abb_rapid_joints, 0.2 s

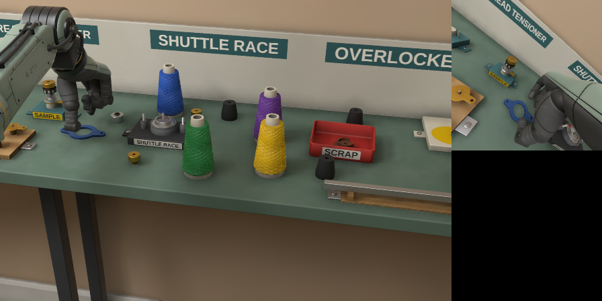R joints -22 2 98 -1 -63 1, 554 210 28, 0 0 -100, 93 36 0, 33, tips 21 20 133, 21 92 134, 8 52 90, -13 48 80. Torso joints 687. Camera -157 -557 546, 74 45 -50, 53 -85 1
MoveAbsJ [-22.1,2.0,97.8,-1.0,-62.7,1.3], vmax, fine, tool0;
g_MoveTo 33.0;
Set_thumb [21.2,20.3,133.1];
Set_index [21.2,92.5,134.4];
Set_middle [8.2,52.2,89.9];
Set_ring [-13.4,48.4,79.8];
Set_torso [687.2];

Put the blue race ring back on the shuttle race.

MoveAbsJ [-22.7,1.9,95.1,-1.4,-59.8,2.1], vmax, fine, tool0;
g_MoveTo 32.4;
Set_thumb [21.1,20.4,133.1];
Set_index [21.4,92.2,134.4];
Set_middle [8.2,52.2,90.0];
Set_ring [-13.4,48.4,79.9];
